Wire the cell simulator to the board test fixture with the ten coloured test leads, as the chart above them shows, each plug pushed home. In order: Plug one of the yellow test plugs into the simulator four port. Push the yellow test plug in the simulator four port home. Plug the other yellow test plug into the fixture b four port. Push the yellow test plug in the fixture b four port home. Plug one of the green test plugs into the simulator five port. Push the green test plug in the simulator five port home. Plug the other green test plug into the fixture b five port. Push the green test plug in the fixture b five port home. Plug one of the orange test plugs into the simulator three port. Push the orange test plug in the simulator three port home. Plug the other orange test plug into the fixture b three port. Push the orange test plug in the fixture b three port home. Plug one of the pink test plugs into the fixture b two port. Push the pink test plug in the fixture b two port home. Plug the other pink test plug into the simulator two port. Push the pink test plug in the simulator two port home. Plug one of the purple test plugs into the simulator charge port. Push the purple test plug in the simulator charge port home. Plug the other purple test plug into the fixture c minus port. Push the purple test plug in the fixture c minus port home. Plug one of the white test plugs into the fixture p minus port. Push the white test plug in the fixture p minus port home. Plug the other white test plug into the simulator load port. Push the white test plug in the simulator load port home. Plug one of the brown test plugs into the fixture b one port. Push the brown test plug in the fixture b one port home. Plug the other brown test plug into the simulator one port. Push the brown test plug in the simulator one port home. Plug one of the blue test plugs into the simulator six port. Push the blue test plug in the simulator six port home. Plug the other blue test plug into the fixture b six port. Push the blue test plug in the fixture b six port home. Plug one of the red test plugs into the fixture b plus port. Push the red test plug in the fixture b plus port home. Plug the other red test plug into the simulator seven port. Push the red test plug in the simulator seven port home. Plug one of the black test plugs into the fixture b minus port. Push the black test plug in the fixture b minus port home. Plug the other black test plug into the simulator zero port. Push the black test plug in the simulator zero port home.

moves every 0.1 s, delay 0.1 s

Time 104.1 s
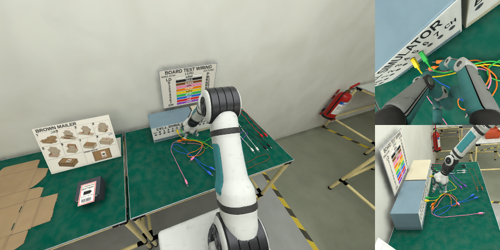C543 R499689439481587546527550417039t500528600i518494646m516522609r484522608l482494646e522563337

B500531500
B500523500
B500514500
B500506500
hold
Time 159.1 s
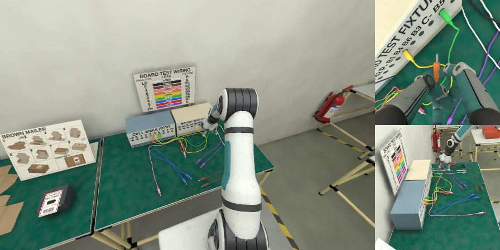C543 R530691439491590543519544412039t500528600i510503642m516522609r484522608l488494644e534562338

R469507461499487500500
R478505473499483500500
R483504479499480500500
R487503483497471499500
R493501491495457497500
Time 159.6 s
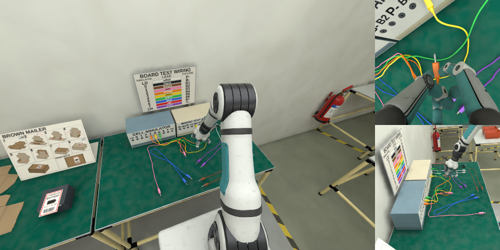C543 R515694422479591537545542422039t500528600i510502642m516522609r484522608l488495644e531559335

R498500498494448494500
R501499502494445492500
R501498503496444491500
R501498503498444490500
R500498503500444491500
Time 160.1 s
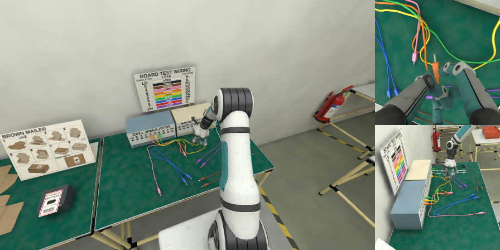C543 R513694421473596502596527494039t500528600i510502642m516522609r484522608l488495644e532568343

R499499503501445494500
R498499503501445496500
R498499502501444498500
R498499501500444500500
R497499500500444500500
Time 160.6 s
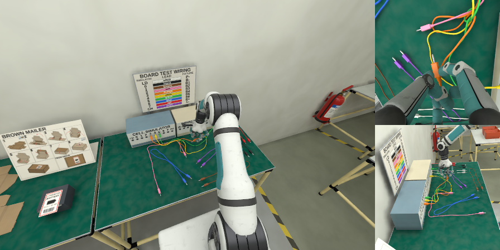C543 R513694422489598485562518576039t500528600i510501643m516522609r484522608l488496644e528575347

R497499500500444500500
R496499499499444500500
R496499499497445499500
R496500499495445497500
R497500498493444495500
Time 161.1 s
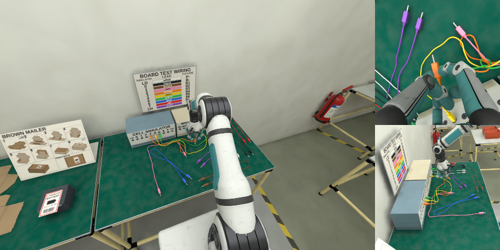C543 R512694422511598481455522586039t500528600i510501643m516522609r484522608l488496644e520580349

R498500496493444492500
R503501493495447491500
R511502489497451490500
R520506486498461491500
R526512484499472494500
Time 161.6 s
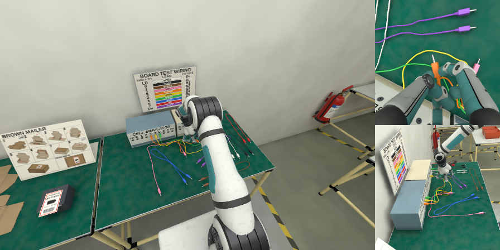C543 R515695419539592497409539509039t500528600i510501643m516522609r484522608l488496644e513574344

R531518484500483496500
R533521484500492498500
R532522484
R532521485
R532518485
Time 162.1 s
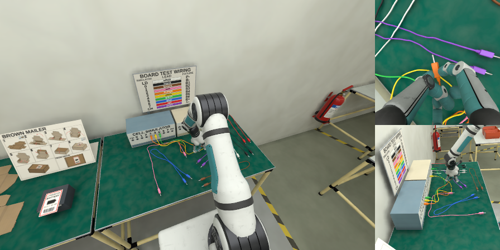C543 R531706412544590505411544489039t500528600i510501643m516522609r484522608l488496644e519572344

R532513485
R532507485
R532502484
R532500484
R532499485
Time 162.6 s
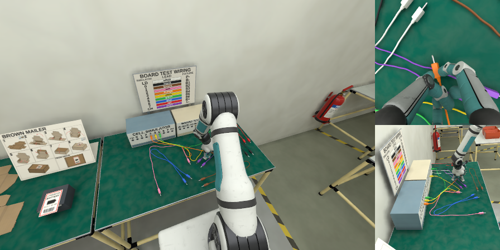C543 R549711404544590505411544489039t500528600i510501642m516522609r484522608l488497644e528570344

R528500487
R523502489
R515506493
R508510496
R503510498
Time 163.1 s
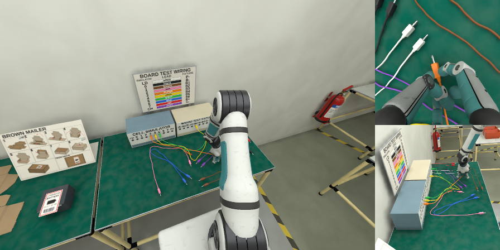C543 R560714399544590505411544489039t500528600i510501642m516522609r484522608l488497644e533570344

R501507499
R501503499
hold
hold
hold
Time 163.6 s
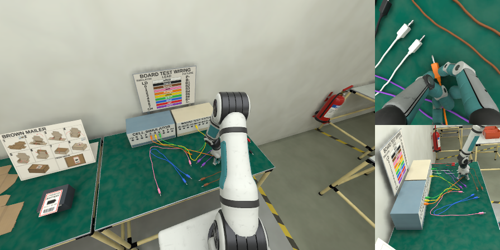C543 R561716398544590505411544489039t500528600i510501642m516522609r484522608l488497644e534571345

hold
hold
hold
hold
hold
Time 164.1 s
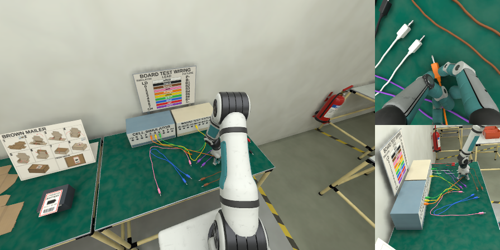C543 R561716398544590505411544489039t500528600i510501642m516522609r484522608l488497644e534571345

Ri494498497l510501494
Ri506498500l494498500
hold
Ri506498500l494498500
Ri506497500l494498500
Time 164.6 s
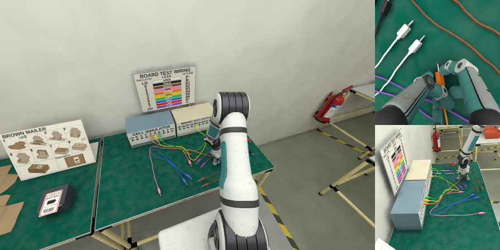C543 R561716398544590505411544489039t500528600i515499642m516522609r484522608l483495644e534571345

Ri505496503l498499501
Ri501496503l500499502
Ri498498502l503500501
Ri498499502l502500501
Rl501500501
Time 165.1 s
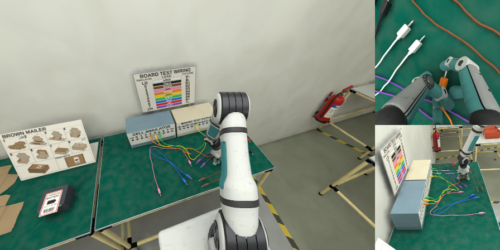C543 R561716398544590505411544489039t500528600i518495645m516522609r484522608l482494645e534571345

hold
hold
R500496500l501500500
R500492500
R500486500501503500500
R500483502501507499500
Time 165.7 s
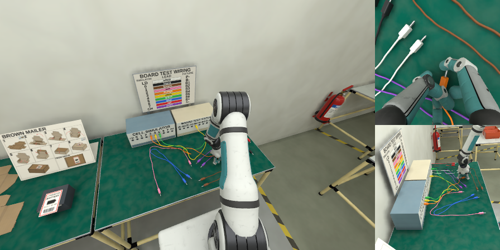C543 R561715399544590505411544489039t500528600i518495647m516522609r484522608l482494646e534570344

R496487507501518497500
R491493511501530496500
R481496510499538497500
R474497507498538498500
R476498504498528498500
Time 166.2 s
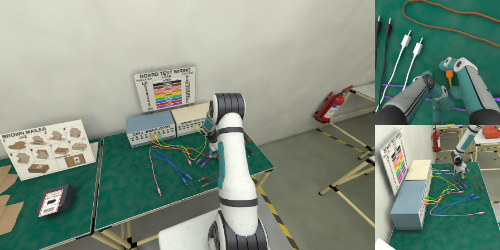C543 R556709402546588487417548527039t500528600i518495647m516522609r484522608l483494646e530574347

R483498501499517499500
R492498499499509500500
R498499499
hold
hold
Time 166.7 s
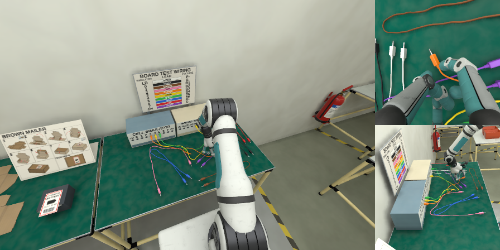C543 R548709403541586471429550549039t500528600i518495647m516522609r484522608l483494646e528581351

hold
hold
R503501498
R505503497501501500500
R508508496501503500500
R510513495500505500500
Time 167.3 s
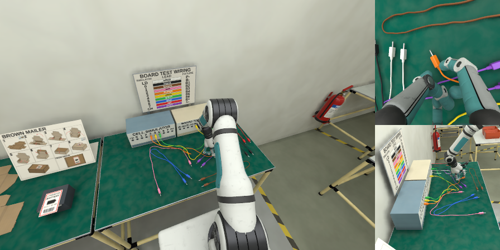C543 R550711402541587471430550551039t500528600i518495647m516522609r484522608l483494646e529582351

R508516496
R504515498
R501510498
R500504498500501500500
R500501499
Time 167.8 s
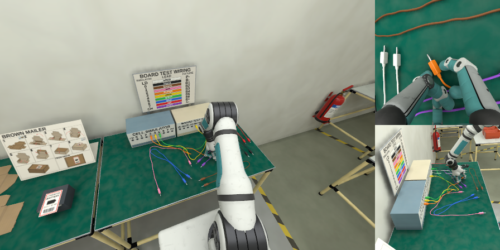C543 R552717401540586469432550553039t500528600i518495647m516522609r484522608l483494646e530586353

hold
hold
hold
Ri491502497l510503496
Ri487504493l513504493
Ri487504493l512504493
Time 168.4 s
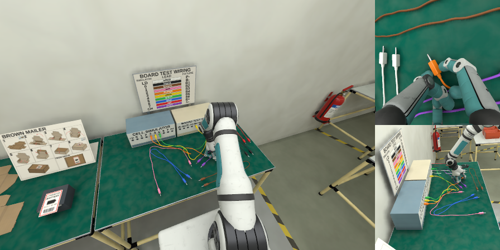C543 R552718401540586469432550554039t500528600i514496645m516522609r484522608l487495645e530587353

Ri487503492l512504492
Rl512503492
Rl512502492
hold
hold
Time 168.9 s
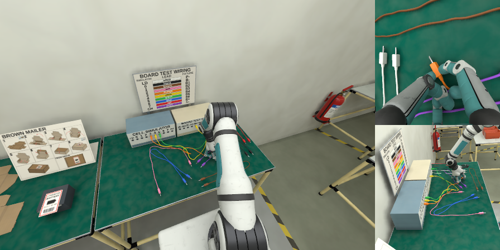C543 R552718401540586469432550554039t500528600i513499644m516522609r484522608l490498642e530587353

Ri487500492l511501494
hold
hold
R500496499
R500492499
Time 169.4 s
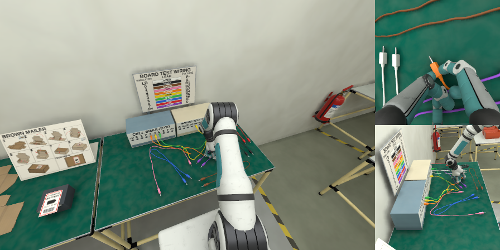C543 R552717401540586469432550554039t500528600i513499644m516522609r484522608l490498642e530586353

R498481501501500501500
R494470504502500502500
R486461509503503504500
R479458514505508506500
R475463518507517507500
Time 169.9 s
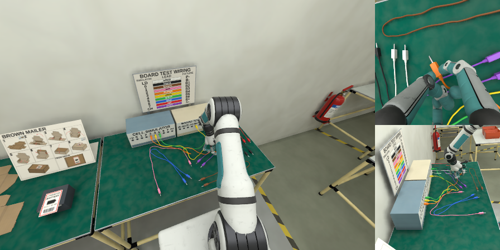C543 R547703404535589471432545558039t500528600i513499644m516522609r484522608l490498642e530578349

R474472520509527508500
R474484521509537507500
R474492521509544505500
R474498520507548503500
R474500519505549502500
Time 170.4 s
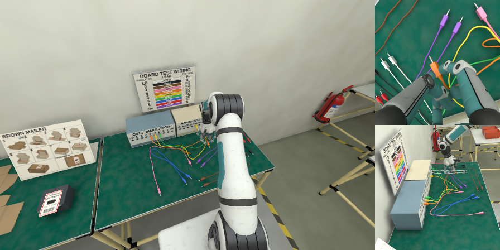C543 R530693416505597474486526596039t500528600i513499644m516522609r484522608l490498642e531576348

R478500516503549501500
R484500511501549500500
R492500506500550500500
R498500501501549501500
R501499498501549501500
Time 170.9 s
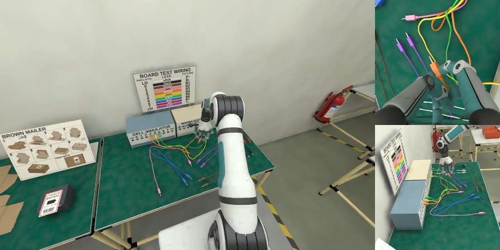C543 R522693422485597481562524575039t500528600i513499644m516522609r484522608l490498642e532577349

R502499496500549501500
R502499496500548503500
R502499495500548504500
R502499495500548506500
R502500496502548508500
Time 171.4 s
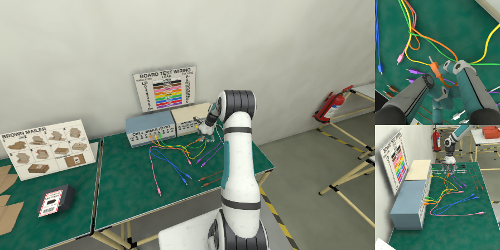C543 R522693421471596504595530487039t500528600i513499644m516522609r484522608l490498642e537567341

R505500501504549509500
R509500506505548508500
R514501512506545507500
R517501518507541505500
R520501522506533503500
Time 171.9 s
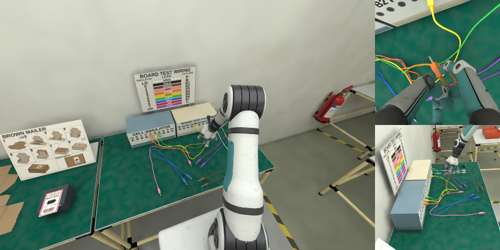C543 R528694428476589538547545425039t500528600i513499644m516522609r484522608l490498642e539561337

R520501524505523502500
R519502525503512501500
R516502526502504500500
R508504527501501500500
R501506527
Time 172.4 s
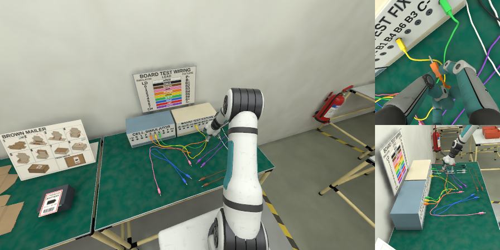C543 R537696442484587547528550418039t500528600i513499644m516522609r484522608l490498642e540568342

R495507524
R494507520
R495504512
R497501506
hold
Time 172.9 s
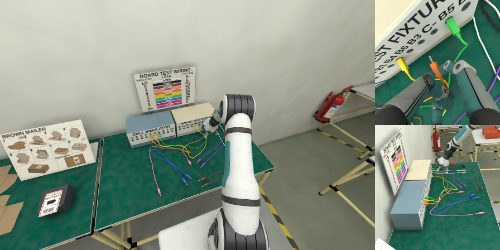C543 R534699451484587547528550418039t500528600i513499644m516522609r484522608l490498642e540575347

hold
hold
hold
hold
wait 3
R501499500501499500500
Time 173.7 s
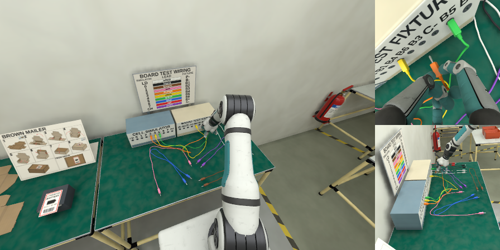C543 R534699452484587547528550418039t500528600i513499644m516522609r484522608l490498642e539575347

R501499502502498500500
R500499506502498501500
R498499510502498501500
R496499514
R494499515
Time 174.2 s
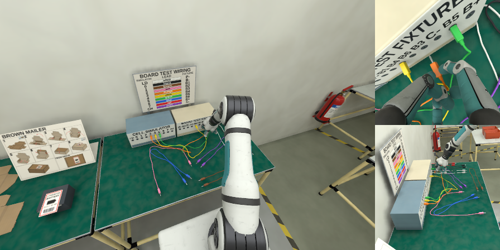C543 R534699455482585549530552420039t500528600i513499644m516522609r484522608l490498642e540577349

R495498515
R496498512
R498497508
R499498505
R499500504
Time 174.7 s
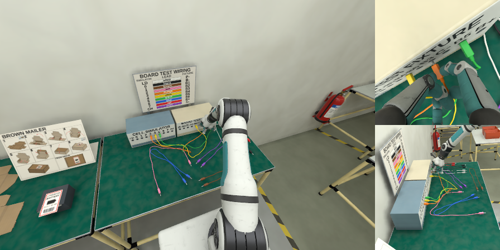C543 R531699462481585549531552420039t500528600i513503643m516522609r484522608l490501641e539582352

R499501503
R500500500
R502498498
hold
R501498499
